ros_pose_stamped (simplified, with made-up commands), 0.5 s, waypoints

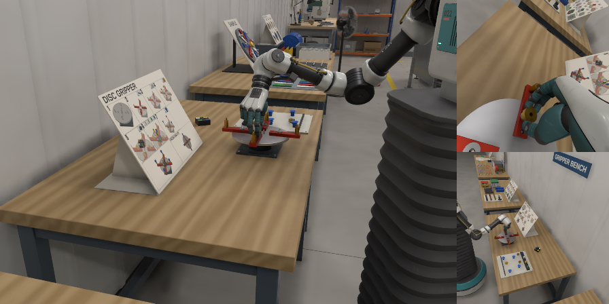R 470 -320 911, -1 -1 -100, 50 87 -1, 19, tips 15 30 124, 24 63 125, 6 64 125, -10 40 62, -21 39 56. Base. Camera 680 933 1327, -9 -93 -36, -100 9 1
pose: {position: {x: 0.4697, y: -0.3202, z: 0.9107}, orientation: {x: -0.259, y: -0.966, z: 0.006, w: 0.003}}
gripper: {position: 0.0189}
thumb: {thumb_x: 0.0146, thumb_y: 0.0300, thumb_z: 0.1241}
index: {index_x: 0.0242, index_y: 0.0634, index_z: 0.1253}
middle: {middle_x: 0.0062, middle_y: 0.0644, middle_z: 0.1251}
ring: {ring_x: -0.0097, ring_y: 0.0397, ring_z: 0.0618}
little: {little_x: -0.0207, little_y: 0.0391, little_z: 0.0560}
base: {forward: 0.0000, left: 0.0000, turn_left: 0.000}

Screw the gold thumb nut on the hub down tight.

pose: {position: {x: 0.4695, y: -0.3196, z: 0.9108}, orientation: {x: -0.727, y: -0.687, z: 0.002, w: 0.001}}
gripper: {position: 0.0043}
thumb: {thumb_x: 0.0167, thumb_y: 0.0422, thumb_z: 0.1202}
index: {index_x: 0.0221, index_y: 0.0554, index_z: 0.1233}
middle: {middle_x: 0.0061, middle_y: 0.0563, middle_z: 0.1220}
ring: {ring_x: -0.0097, ring_y: 0.0402, ring_z: 0.0578}
little: {little_x: -0.0207, little_y: 0.0396, little_z: 0.0530}
base: {forward: -0.0001, left: -0.0002, turn_left: 0.000}
